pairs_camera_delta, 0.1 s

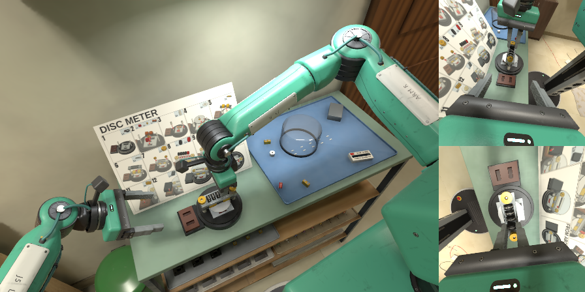R 8 119 752, 7 64 76, -41 -68 61, 19. L -168 164 668, 79 7 61, 41 68 -61, 88. Base. Camera 763, -7 -64 -76

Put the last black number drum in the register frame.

R: position x=+1 y=+1 z=+1 grip=-5 | L: position x=+0 y=+0 z=+0 | base forward=+0 left=+0 turn_left=+0.0
